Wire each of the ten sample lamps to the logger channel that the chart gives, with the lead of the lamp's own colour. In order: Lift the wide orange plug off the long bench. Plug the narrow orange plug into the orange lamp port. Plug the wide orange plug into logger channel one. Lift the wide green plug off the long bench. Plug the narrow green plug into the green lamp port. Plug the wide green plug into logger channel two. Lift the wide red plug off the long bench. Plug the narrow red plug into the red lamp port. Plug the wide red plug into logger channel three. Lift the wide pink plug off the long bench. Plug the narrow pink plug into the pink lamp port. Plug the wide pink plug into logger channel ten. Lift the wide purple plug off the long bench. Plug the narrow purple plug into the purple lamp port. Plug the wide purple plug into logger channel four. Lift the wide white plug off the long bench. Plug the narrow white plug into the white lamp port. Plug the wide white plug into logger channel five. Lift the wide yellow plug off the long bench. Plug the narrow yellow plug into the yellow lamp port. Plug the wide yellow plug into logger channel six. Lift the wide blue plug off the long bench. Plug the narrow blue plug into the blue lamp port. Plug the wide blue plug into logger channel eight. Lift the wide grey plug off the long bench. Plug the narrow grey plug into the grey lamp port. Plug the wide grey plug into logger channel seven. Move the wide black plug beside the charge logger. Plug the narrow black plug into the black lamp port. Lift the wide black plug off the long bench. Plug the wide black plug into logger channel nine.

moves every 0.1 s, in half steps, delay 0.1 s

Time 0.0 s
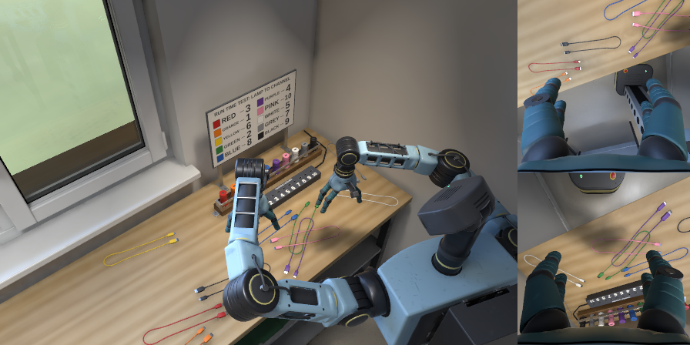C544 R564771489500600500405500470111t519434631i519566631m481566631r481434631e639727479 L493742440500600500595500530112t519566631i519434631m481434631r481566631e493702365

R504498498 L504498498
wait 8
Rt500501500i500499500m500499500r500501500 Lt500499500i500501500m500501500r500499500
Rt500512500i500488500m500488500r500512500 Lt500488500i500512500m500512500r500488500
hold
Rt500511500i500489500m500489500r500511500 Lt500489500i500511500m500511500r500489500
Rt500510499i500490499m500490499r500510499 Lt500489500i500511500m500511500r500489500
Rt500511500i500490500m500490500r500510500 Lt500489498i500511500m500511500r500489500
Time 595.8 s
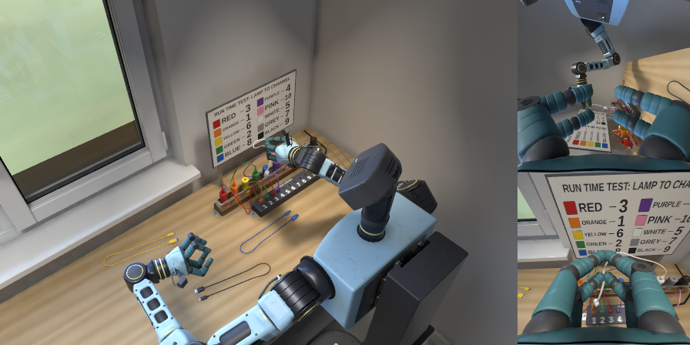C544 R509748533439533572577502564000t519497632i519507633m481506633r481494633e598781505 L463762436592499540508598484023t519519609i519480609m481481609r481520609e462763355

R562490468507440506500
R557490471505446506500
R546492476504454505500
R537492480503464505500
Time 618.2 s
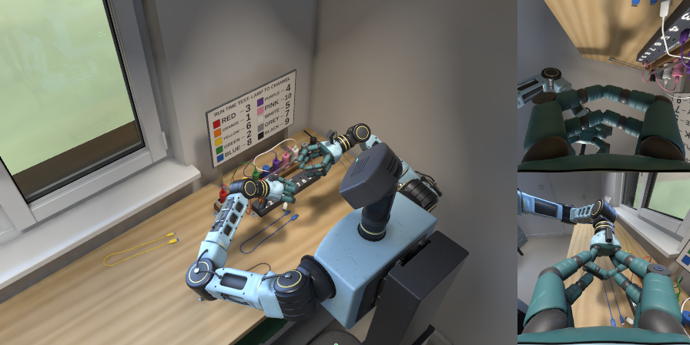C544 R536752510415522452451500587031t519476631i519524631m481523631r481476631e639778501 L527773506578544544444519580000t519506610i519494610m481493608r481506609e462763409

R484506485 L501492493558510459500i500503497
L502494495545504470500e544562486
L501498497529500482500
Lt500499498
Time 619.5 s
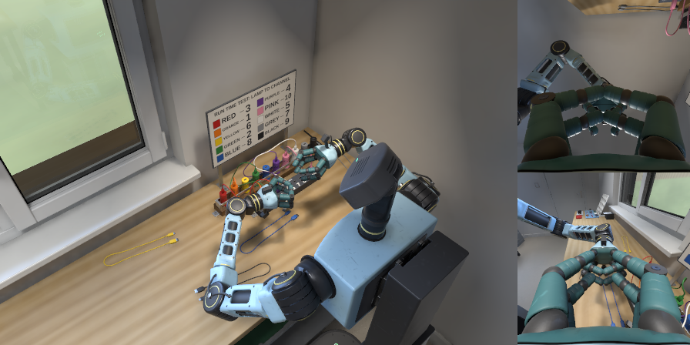C544 R532754509414524455454500589022t519481631i519519631m481519631r481480631e639778501 L527771505589503546454500589000t519506609i519494609m481493608r481506608e472780404

R538534575510560464500t500502500i500498500m500498500r500503500 Lt500499499
R539540579508566461500t500503499i500495499m500495499r500505499
R529546570501564455500t500499500i500501500m500501500r500499500
R513552556491562449500t500500501i500501500m500501500r500499500e524422533 Li500502499
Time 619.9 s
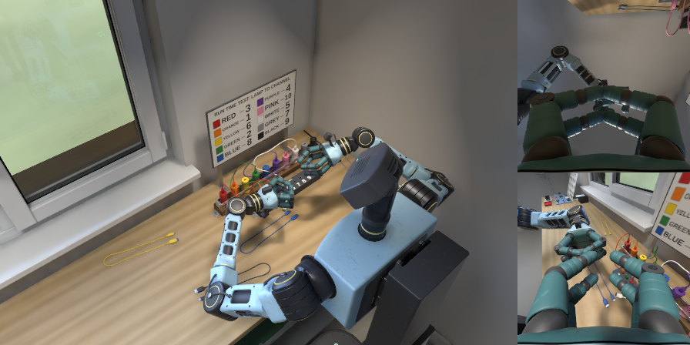C544 R538760520410540481481503598015t519484631i519516631m481515631r481484631e649771500 L527771505589503546454500589000t519506608i519493608m481493608r481506608e472780404

R493560537480562443500t500499501e485434553
R480566523474564441500e447468561
R475572512476570445500e416504555
R473572504482576449500
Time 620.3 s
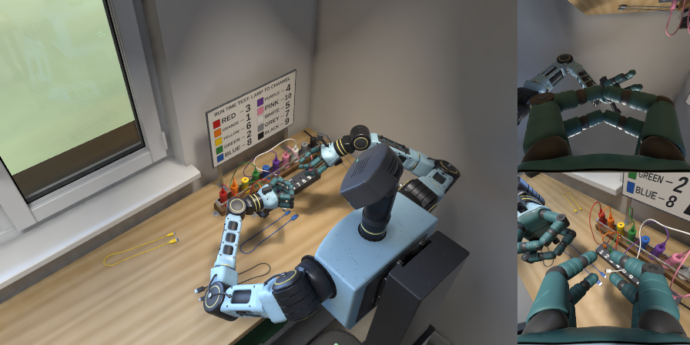C544 R538770528423564504515512598016t519484631i519516631m481516631r481484631e649761506 L527771505589503546454500589000t519506608i519493608m481493608r481506608e472780404

R473572499493582457500
R473568495502586468500
R477564493516586482500
R480558490523582492500
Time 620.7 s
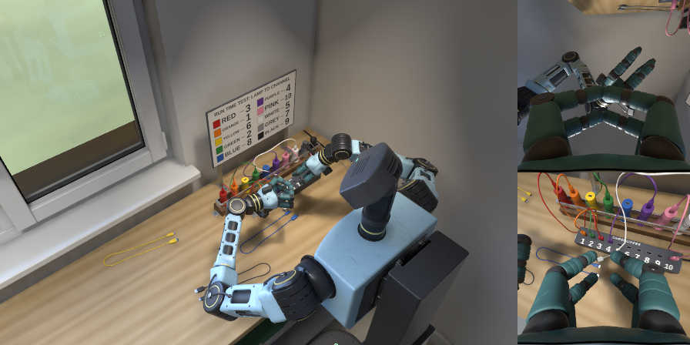C544 R535782530448581526557510582016t519484631i519517631m481516631r481483631e634766512 L527771505589503546454500589000t519506608i519493609m481493608r481506608e472780404

R484546490524566500500
R489530490520550504500
R494518492
R497508493508514503500
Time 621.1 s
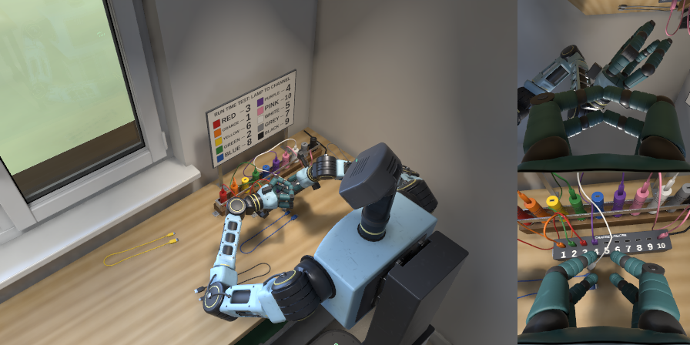C544 R533790530466579551584501555016t519484631i519517631m481516631r481483631e622774511 L527771505589503546454500589000t519506608i519493609m481493608r481506608e472780404

hold
hold
hold
hold
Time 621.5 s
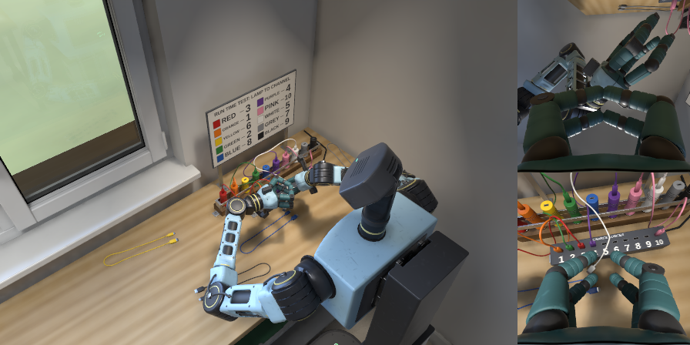C544 R532791529468576556587500549016t519484631i519517631m481516631r481483631e621776510 L527771505589503546454500589000t519506608i519493609m481493608r481506608e472780404

hold
hold
R502498499
hold
R503500501
R502500499
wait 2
R502500504
R503502512500502500500
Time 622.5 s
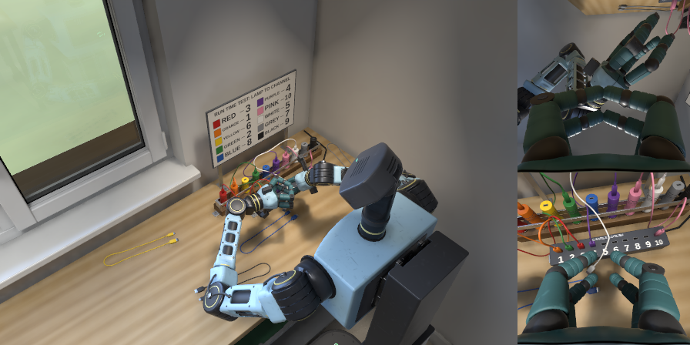C544 R532791529468576556587500549016t519484631i519517631m481516631r481483631e621776510 L527771505589503546454500589000t519506608i519493609m481493608r481506608e472780404

R508508527503504501500
R512512539
R514514549504504503500
R515514550504504503500e526486503
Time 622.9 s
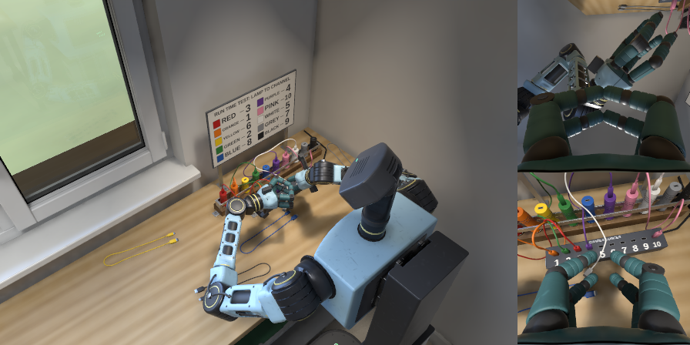C544 R533793533469576557588500548016t519484631i519517631m481516631r481483631e622775510 L527771505589503546454500589000t519506608i519493609m481493608r481506608e472780404

R513512542
R510508531503502501500
R506504517503502501500
hold
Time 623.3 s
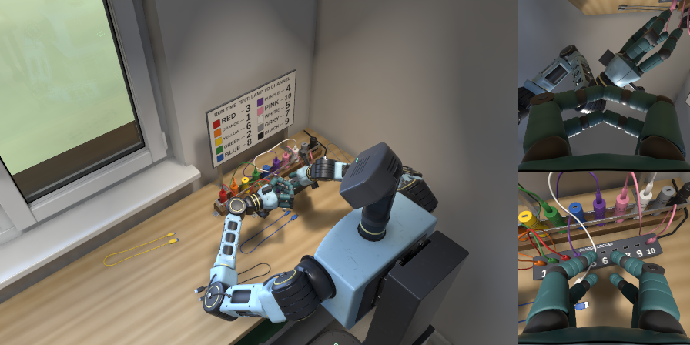C544 R535795540469575559589500546016t519484631i519517631m481516631r481483631e626773510 L527771505589503546454500589000t519506608i519493609m481493608r481506608e472780404

R501500502
hold
hold
R496502502498498501500
R491508509495494504500
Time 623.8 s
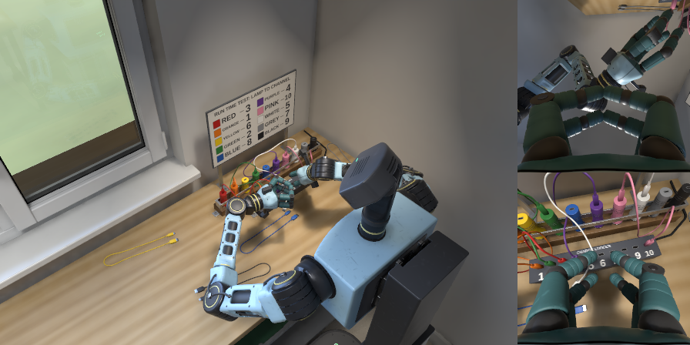C544 R535795542469574559589500546016t519484631i519517631m481516631r481483631e627773510 L527771505589503546454500589000t519506608i519493609m481493608r481506608e472780404

R480516518492488511500
R472526529489482514500
R464532537486478518500
R463534539487478519500
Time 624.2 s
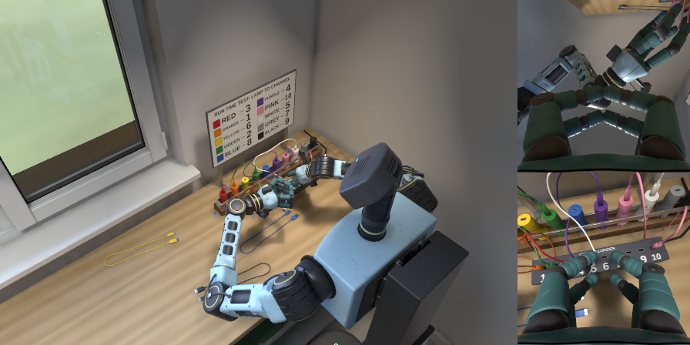C544 R533797544463575555586505550016t519484631i519517631m481516631r481483631e627773510 L527771505589503546454500589000t519506608i519493609m481493608r481506608e472780404

R466532536488480517500
R472528529492486515500 Li500501499
R477524522
R481524516498496505500
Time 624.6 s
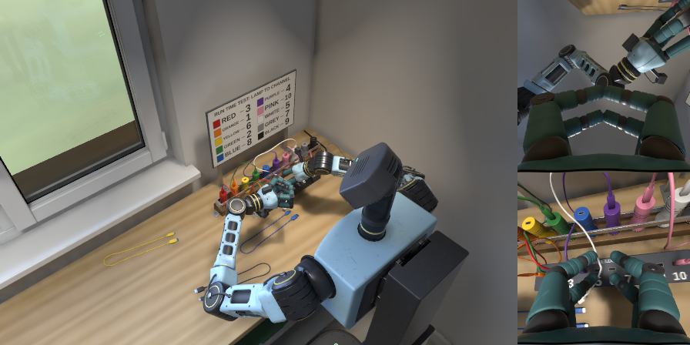C544 R527803550452575545580516558016t519484631i519517631m481516631r481483631e628774509 L527771505589503546454500589000t519506608i519493609m481493608r481506608e472780404

R484522512
R485520510
R488514508 Li500502499
R492510506
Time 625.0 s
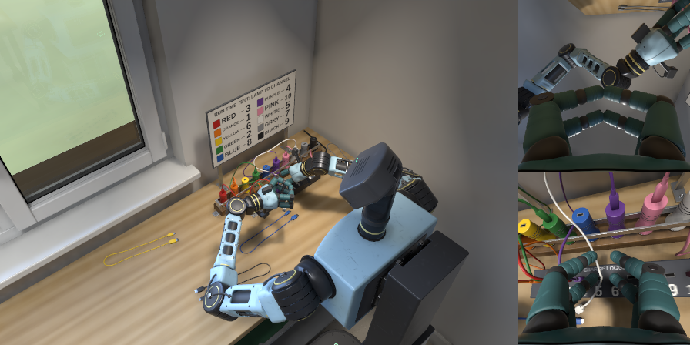C544 R524807552449574543578519560016t519484631i519517631m481516631r481483631e626775509 L527771505589503546454500589000t519506608i519493609m481493608r481506608e472780404

hold
R498502501
hold
hold
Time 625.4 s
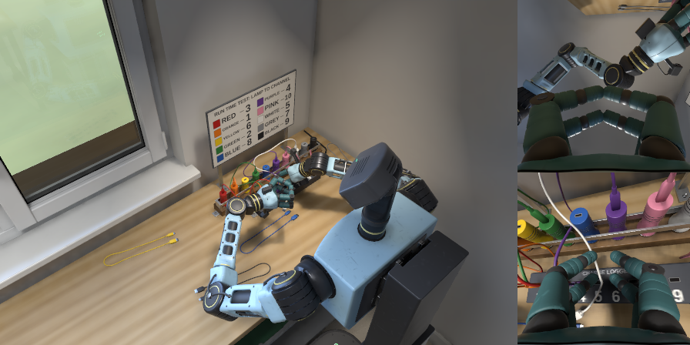C544 R523808553449574543578519560016t519484631i519517631m481516631r481483631e624776509 L527771505589503546454500589000t519506608i519493609m481493608r481506608e472780404

hold
R499496498
R499494498
R499488498e496492506
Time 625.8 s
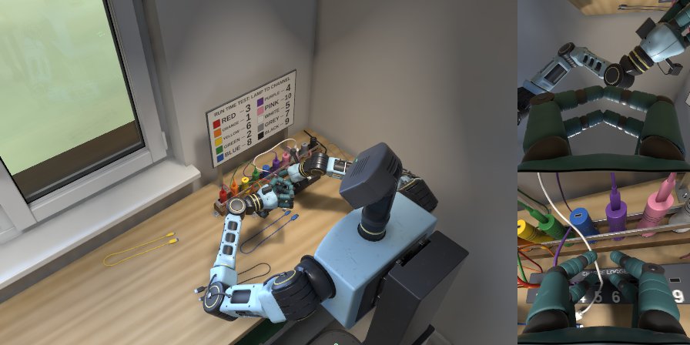C544 R523808554449574543578519560016t519484631i519517631m481516631r481483631e624776509 L527771505589503546454500589000t519506608i519493609m481493608r481506608e472780404

R499486498
R499486498
R499488498
hold
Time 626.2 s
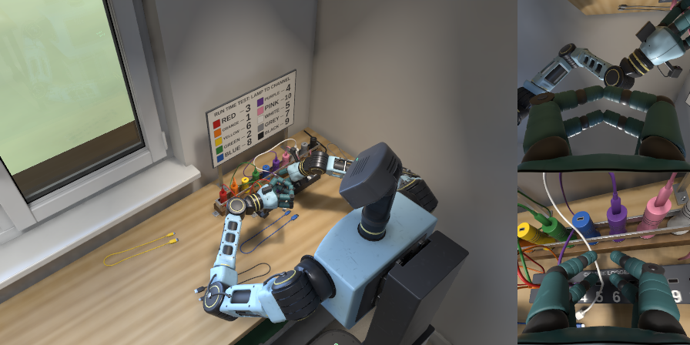C544 R523807554449574544578519560016t519484631i519517631m481516631r481483631e624775510 L527771505589503546454500589000t519506608i519493609m481493608r481506608e472780404

R499494498
hold
Rt500506499i500496500m500496500r500504500
hold
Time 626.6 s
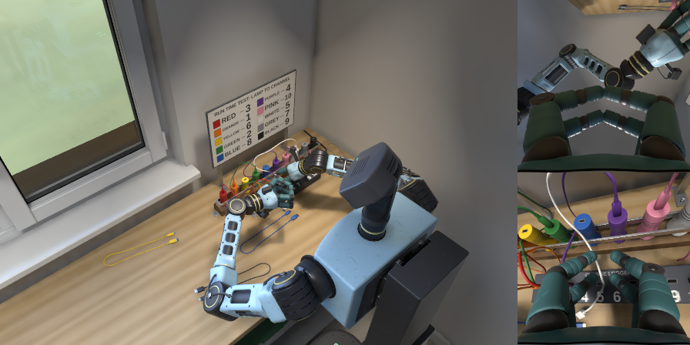C544 R522806554449574543578519560016t519484631i519517631m481516631r481483631e624775510 L527771505589503546454500589000t519506608i519493609m481493608r481506608e472780404

Rt500505500
Rt500504500i500496500m500496500r500504500
Rt500504500i500496500m500496500r500504500
Rt500505500i500496500m500496500
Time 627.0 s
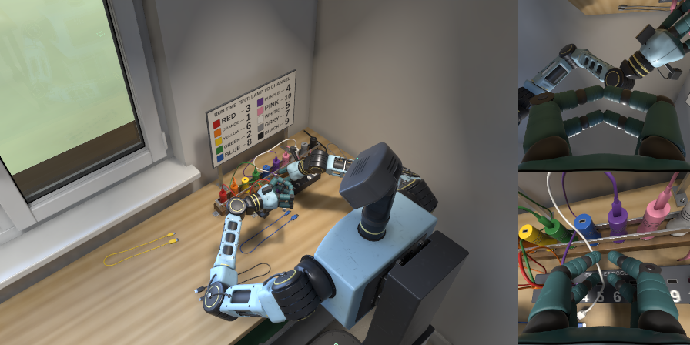C544 R522806554449574544578519560007t519490631i519513631m481513631r481487631e624775510 L527771505589503546454500589000t519506608i519493609m481493608r481506608e472780404

Rt500504500i500496500m500496500r500504500
Rt500504500i500496500m500496500r500504500
Rt500505500i500496500m500496500r500504500
Rt500505500i500495500m500496500r500504500
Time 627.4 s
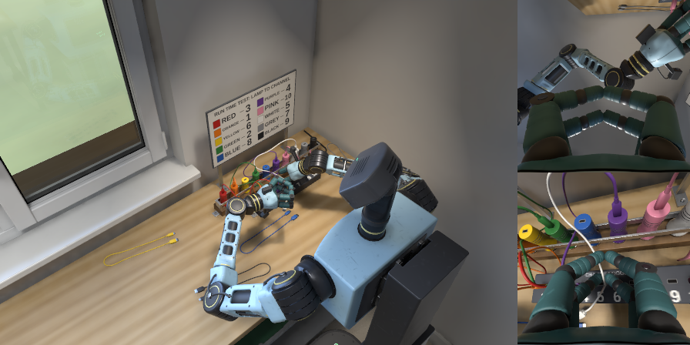C544 R522806554449574543578519560000t519494631i519509631m481508631r481491631e624775510 L527771505589503546454500589000t519506608i519493609m481493608r481506608e472780404

Rt500505500i500494500m500495500r500505500
Ri500493499m500494500r500506500
Ri500492499r500507500
Rt500504498i500494497m500496498r500504498
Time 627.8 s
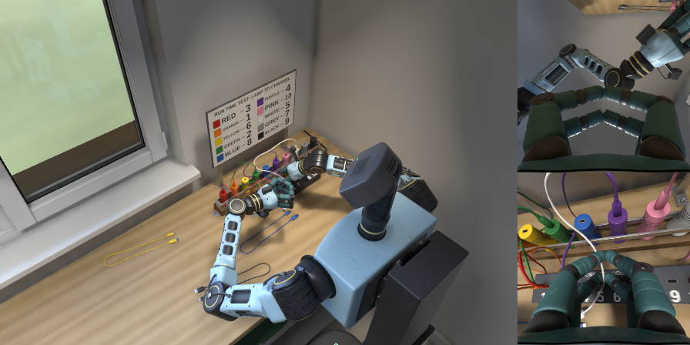C544 R522806554449574543578519560000t519496633i519509633m481507632r481492632e624775510 L527771505589503546454500589000t519506608i519493609m481493608r481506608e472780404

Rt500508496i500489495m500490495r500510495
Rt500511494i500484492m500485492r500515492
Rt500512494i500481491m500483492r500517492
Rt500512494m500483492
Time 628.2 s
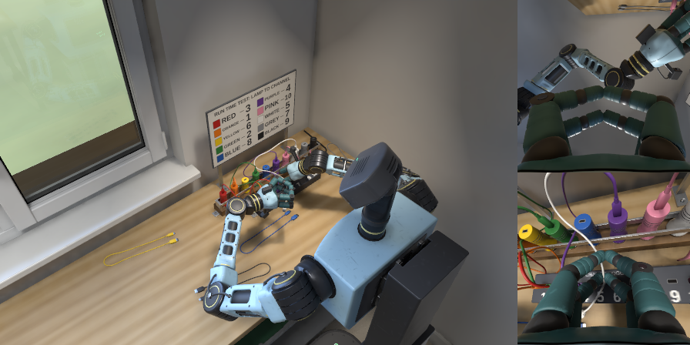C544 R522806554449574543578519560000t519497632i519508633m481506632r481493632e624775510 L527771505589503546454500589000t519506608i519493609m481493608r481506608e472780404

Rr500516492
Rm500484492
hold
hold
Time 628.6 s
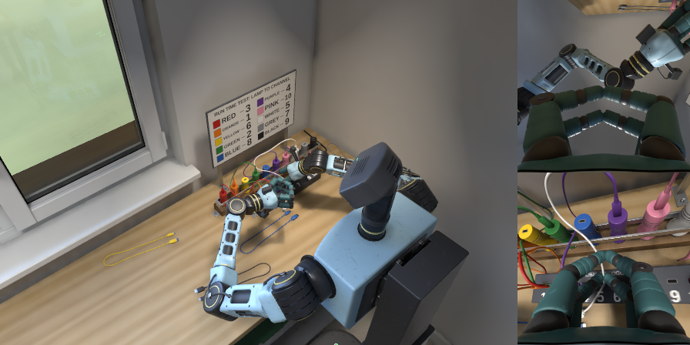C544 R522806554449574543578519560000t519497632i519508633m481506632r481494632e624775510 L527771505589503546454500589000t519506608i519493609m481493608r481506608e472780404

hold
hold
hold
R501496497 L495496498
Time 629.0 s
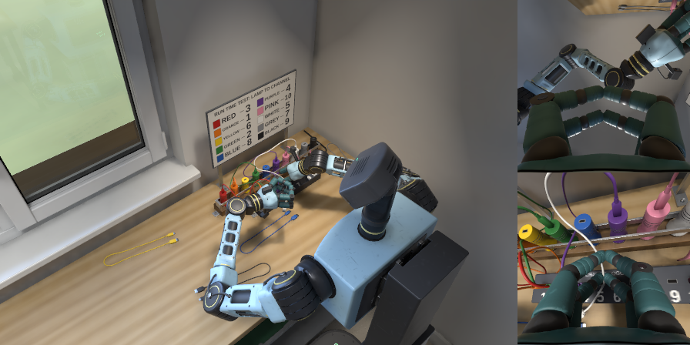C544 R522806554449574543578519560000t519497632i519508633m481506632r481494632e624775510 L527771505589503546454500589000t519506608i519493609m481493608r481506608e472780404

R500492496 L489494501t500502500i500499500m500499500r500501500
R501486493 L479490503t500509501i500492501m500493501r500507501
R504480489 L472488507t500515501i500486501m500489501r500512501
R504472485502498499500 L466486507i500486500m500489500r500512500
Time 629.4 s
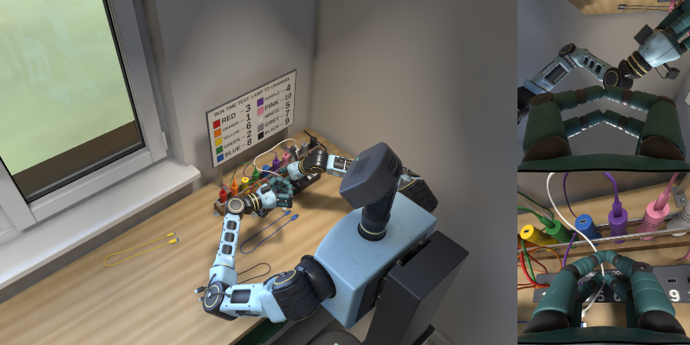C544 R522805553449574543578519560000t519497632i519508633m481506632r481494632e624774510 L526770505589503546454500589001t519509609i519492609m481492609r481508609e471779404

R506464480502496499500 L464484508i500491500
R506454475504492500500 L468486506t500502500m500496500
R508448470507486501500 L476490505i500499500r500502500
R509442463512480503500
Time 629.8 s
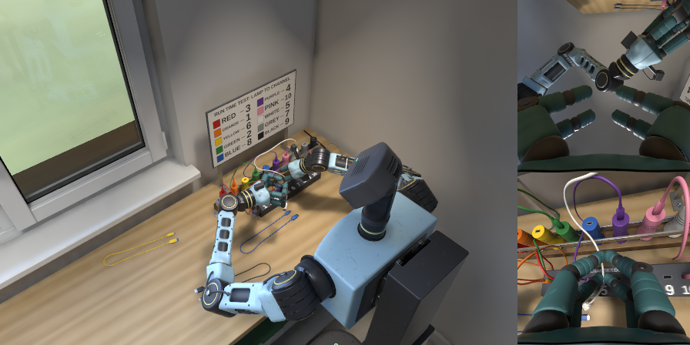C544 R523800551448574543577518561000t519497632i519508633m481506632r481494632e625773510 L520768507589503546454500589026t519521609i519479609m481481609r481519609e471778405

R509440458517472503500 L496496500i500501500
R510438455521466503500 Lt500499500
R511436453523458502500e544462508 Li500502500
R511436453521454503500e548456508 Li500501500
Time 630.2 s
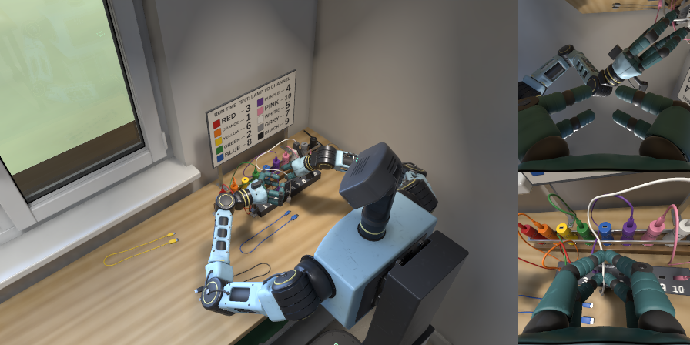C544 R524791545442570542568514572000t519497632i519508633m481506632r481494632e630770511 L519768507589503546454500589025t519521609i519479609m481481609r481519609e470777406

R513434452520452504500
R516434455515450504500
R518432458512446506500
R521432461506444508500
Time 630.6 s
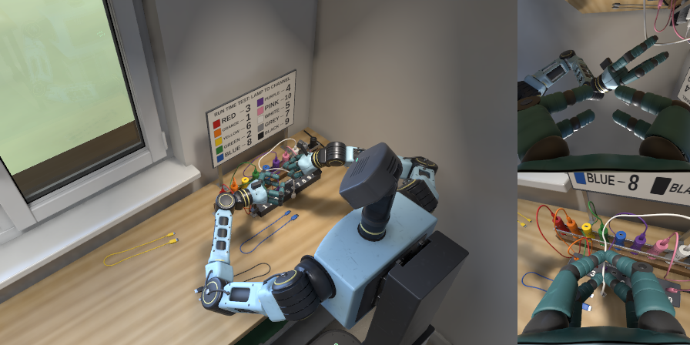C544 R526781538431564534548505587000t519497632i519508633m481506632r481494632e638763512 L519767507589503546454500589024t519520609i519480609m481481609r481519609e470777406

R523430465502442513500
R527430467500442518500
R528428469500442522500
R528428471500444529500
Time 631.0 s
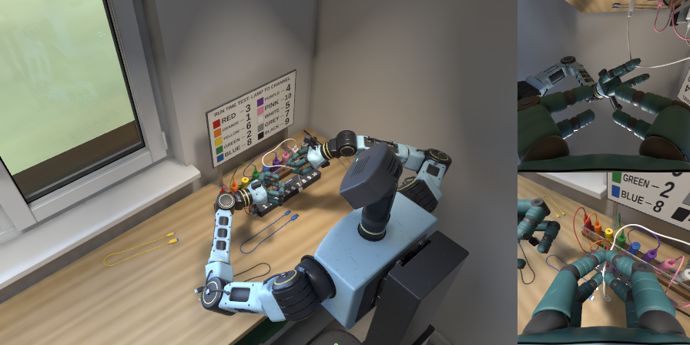C544 R529770532421560513520504598000t519497632i519508633m481506632r481494632e646754511 L519767507589503546454500589024t519520609i519480609m481481609r481519609e470777406

R527428472500446533500
R526428475502450537500
R522428476502452537500
R520430477500456533500
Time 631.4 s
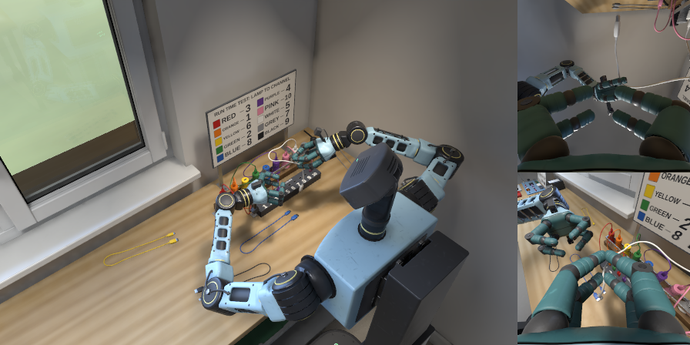C544 R533759526413547489490504599000t519497632i519508633m481506632r481494632e652748508 L519767507589503546454500589024t519520609i519480609m481481609r481519609e470777406

R516432477498458528500
R512436479496460524500
R510442480495464518500
R507452481495470513500
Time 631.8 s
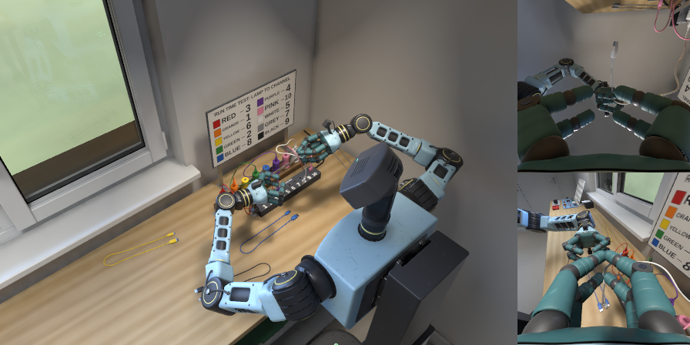C544 R536749523411533469467501594000t519497632i519508633m481506632r481494632e651752508 L519767507589503546454500589024t519520609i519480609m481481609r481519609e470777406

R506460484496476511500
R503472488497482508500
R502480490498488505500
hold
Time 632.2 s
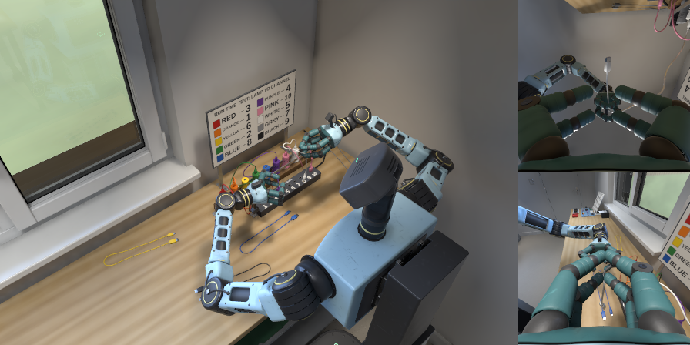C544 R537742520415527455454500589000t519497632i519508633m481506632r481494632e646757510 L519768507589503546454500589024t519520609i519480609m481481609r481519609e470777406

R500494496
hold
hold
hold
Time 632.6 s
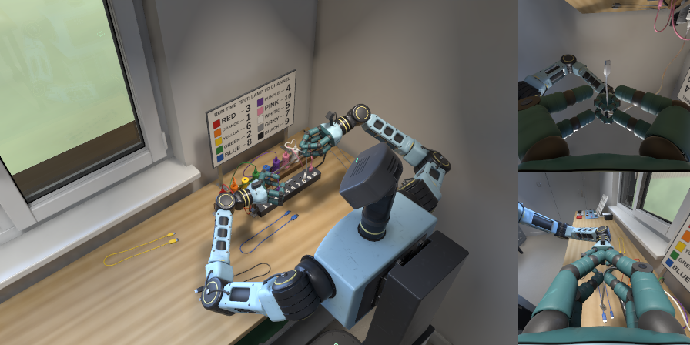C544 R537741520416526453451500587000t519497632i519508633m481506632r481494632e644757511 L519768507589503546454500589024t519520609i519480609m481481609r481519609e470777406

hold
hold
hold
hold
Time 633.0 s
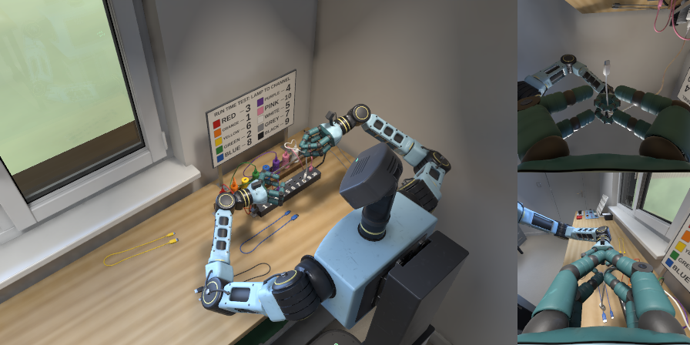C544 R537741520416526453451500587000t519497632i519508633m481506632r481494632e644757511 L519768507589503546454500589024t519520609i519480609m481481609r481519609e470777406

hold
hold
hold
hold
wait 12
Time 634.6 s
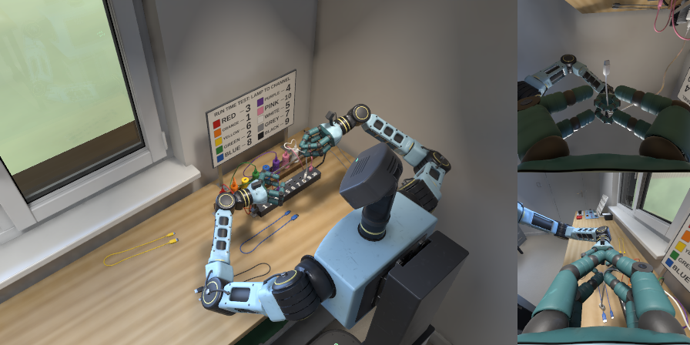C544 R537741520416526453451500587000t519497632i519508633m481506632r481494632e644757511 L519768507589503546454500589024t519520609i519480609m481481609r481519609e470777406

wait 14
L500500496494500505500
L502502495484496514500
L505506491470490525500
L509508487458484538500e447432490
L510508484453474546500e438410492
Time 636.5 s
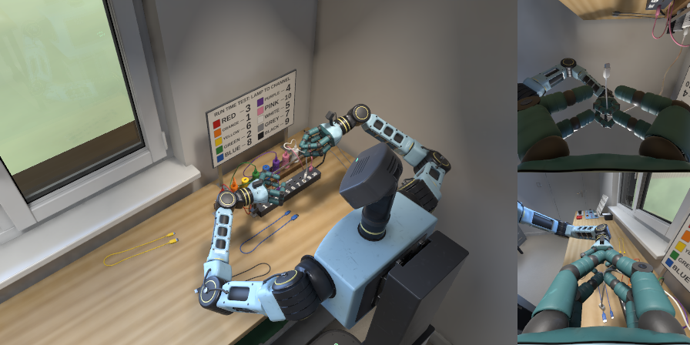C544 R537741520416526453451500587000t519497632i519508633m481506632r481494632e644757511 L519768507588511547452503588024t519520609i519480609m481481609r481519609e468775406

L512510483451466552500
L515510484457456554500
L517512485465448552500
L521512488479440550500
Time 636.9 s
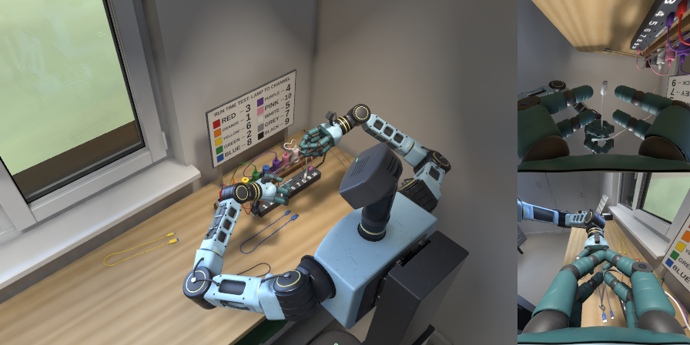C544 R537741520416525453451500587000t519497632i519508633m481506632r481494632e644757511 L521771505572545553437510577024t519520609i519480609m481481609r481520609e459761404

L524512489495434545500
L527514492515432537500e508490527
L531514494533434528500
L535512499552444515500
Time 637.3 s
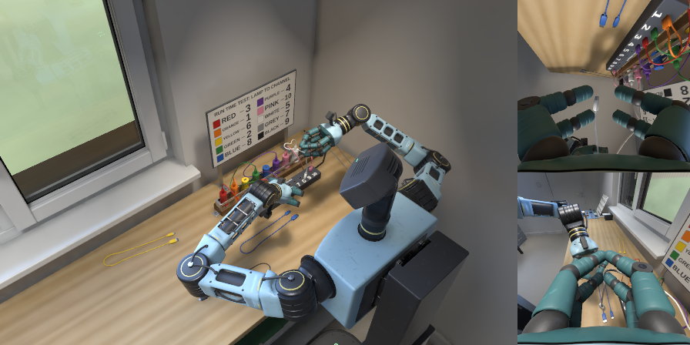C544 R537741520416525453451500587000t519497632i519508633m481506632r481494632e644757511 L524774504537564567415495552024t519520609i519480609m481481609r481520609e457750407

L538510502563454503500
L539512504573470490500
L539512504577484481500
L537512504575498476500
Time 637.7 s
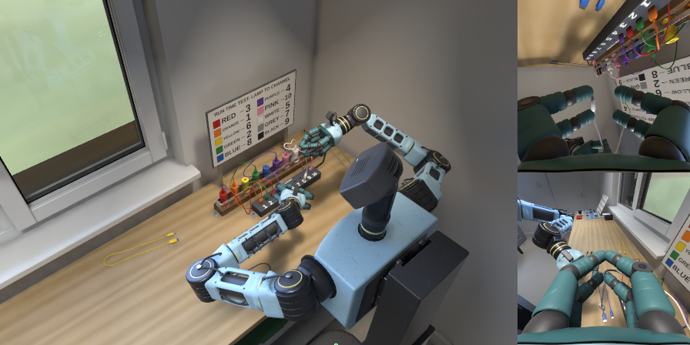C544 R537741520416526453451500587000t519497632i519508633m481506632r481494632e644757511 L529776506513542590405480523024t519520609i519480609m481481609r481520609e462763409

L537514507566508475500
L531514519549512481500
L523512531532510487500
L516508543
